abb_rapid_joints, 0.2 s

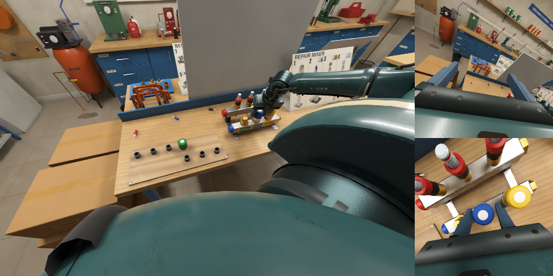R joints 55 98 -75 109 -110 55 53, 375 -544 93, 31 -20 -93, -54 -84 0, 49. L joints 69 45 -8 137 67 -96 -127, 406 194 509, 88 -42 -23, -36 -90 25, 110. Torso joints 483. Base. Head -35 50. Camera 93 -45 519, 53 -37 -76, -58 -82 0
T_ROB_R: MoveAbsJ [55.2,98.5,-75.1,108.8,-109.6,55.5,52.5], vmax, fine, tool0;
T_ROB_R: g_MoveTo 49.3;
T_ROB_L: MoveAbsJ [69.2,45.3,-7.6,137.1,67.0,-95.8,-127.3], vmax, fine, tool0;
T_ROB_L: g_MoveTo 110.0;
Set_torso [483.3];
Set_base [0.0,0.0,0.0];
Set_head [-35.2,49.5];

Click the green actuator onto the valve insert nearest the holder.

T_ROB_R: MoveAbsJ [56.6,99.5,-72.6,109.7,-107.0,59.0,50.8], vmax, fine, tool0;
T_ROB_R: g_MoveTo 56.3;
T_ROB_L: MoveAbsJ [69.1,45.3,-7.4,137.1,67.0,-95.8,-127.4], vmax, fine, tool0;
Set_base [-0.1,0.0,0.0];
Set_head [-35.0,49.4];
